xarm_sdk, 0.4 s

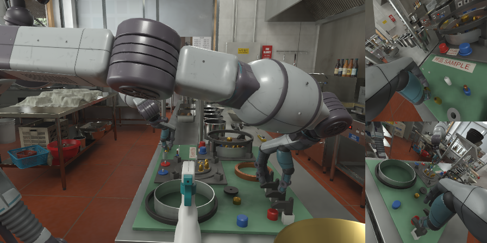R 854 -187 131, -1 2 -100, -38 92 2, 45, tips 21 25 154, 30 91 155, 6 91 155. L 564 426 36, 2 3 -100, -60 -80 -4, 2, tips 21 -41 153, 25 -71 155, 9 -56 79. Camera 530 -849 466, 8 97 -22, 100 -9 1
right.set_servo_cartesian([854.0, -187.5, 131.0, 179.0, 0.1, -157.5])
right.set_gripper_position(322)
right.move_thumb(21.5, 25.5, 153.5)
right.move_index(29.7, 90.8, 154.8)
right.move_middle(5.9, 91.0, 154.8)
left.set_servo_cartesian([563.8, 425.8, 36.3, -177.8, 0.3, -36.7])
left.set_gripper_position(16)
left.move_thumb(20.5, -40.9, 152.7)
left.move_index(24.6, -71.5, 154.5)
left.move_middle(8.9, -55.6, 78.6)

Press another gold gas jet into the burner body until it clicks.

right.set_servo_cartesian([854.1, -187.3, 128.6, 178.9, 0.0, -157.5])
right.set_gripper_position(325)
right.move_thumb(21.3, 24.7, 153.7)
right.move_index(29.7, 91.2, 154.9)
right.move_middle(5.9, 90.9, 154.9)
left.set_servo_cartesian([565.2, 424.4, 43.4, -177.8, 0.3, -37.0])
left.set_gripper_position(0)
left.move_thumb(24.5, -53.0, 149.6)
left.move_index(26.1, -61.1, 151.1)
left.move_middle(8.9, -56.0, 78.1)
